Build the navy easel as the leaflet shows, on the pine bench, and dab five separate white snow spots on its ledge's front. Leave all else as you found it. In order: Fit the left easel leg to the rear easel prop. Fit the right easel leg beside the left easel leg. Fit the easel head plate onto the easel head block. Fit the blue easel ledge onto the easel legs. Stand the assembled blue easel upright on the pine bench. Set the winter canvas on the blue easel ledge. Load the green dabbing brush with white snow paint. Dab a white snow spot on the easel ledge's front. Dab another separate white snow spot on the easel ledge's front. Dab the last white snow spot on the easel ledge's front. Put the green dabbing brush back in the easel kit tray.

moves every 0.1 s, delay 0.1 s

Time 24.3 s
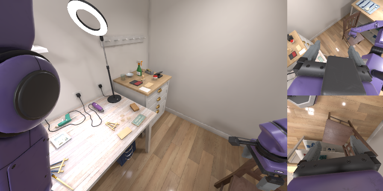C534 R606609288519598494530500595094e629552214 L518468317571565525512523404094e460508273 E517534

B575498469
B576498468
B576497468
B576497468
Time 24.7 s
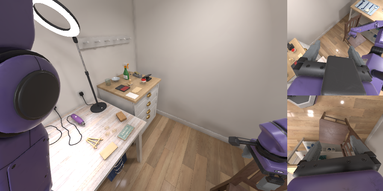C534 R606609288519598494530500595094e629552214 L518468317572565525512523403094e460508273 E517534

B575498469
B574498471
B573498469
B571498470
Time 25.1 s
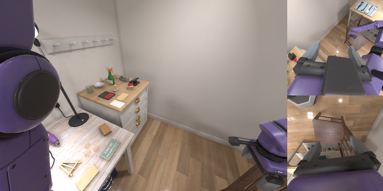C534 R606609288519598494530500595094e629552214 L518468317571565525512523403094e460508273 E517534

B569498471
B566498472
B564498473
B561498475
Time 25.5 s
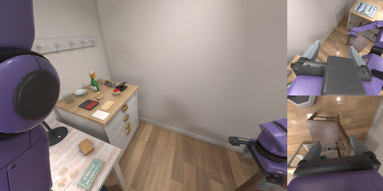C534 R606609288519598494530500595094e629552214 L518468317571565525512523403094e460508273 E517534

B557498477
B553498479
B549499481
B545499483
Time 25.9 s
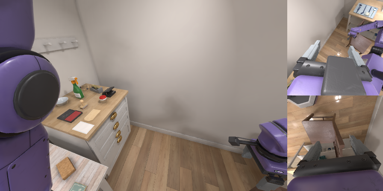C535 R606609288519598494530500595094e629552214 L518468317571566525512523403094e459508273 E517534

R499500500 B540499484
B536499485
L499499498 B531499488
B526499490
